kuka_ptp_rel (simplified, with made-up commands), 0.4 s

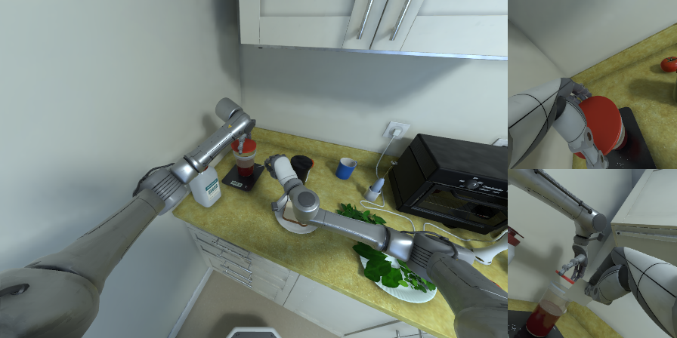R joints 35 42 -61 107 -53 -43 103, 665 -54 218, 79 34 -51, 47 20 86, 0, tips 18 44 133, 19 55 135, 7 48 68, -11 46 60. L joints 64 16 -36 68 33 -77 36, 828 41 205, -2 -7 -100, -98 18 1, 104, tips 8 17 129, 25 -117 132, 6 -119 132, -11 -117 129. Torso joints 859. Base. Head 0 41. Camera 142 -1 655, 75 0 -66, 0 -100 0

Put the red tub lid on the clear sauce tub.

R: PTP_REL {A1 1.66, A2 -2.55, A3 0.07, A4 -2.65, A5 0.04, A6 0.92, A7 -0.51}
L: PTP_REL {A1 0.95, A2 -0.94, A3 -0.42, A4 -4.04, A5 0.27, A6 2.54, A7 -1.09}
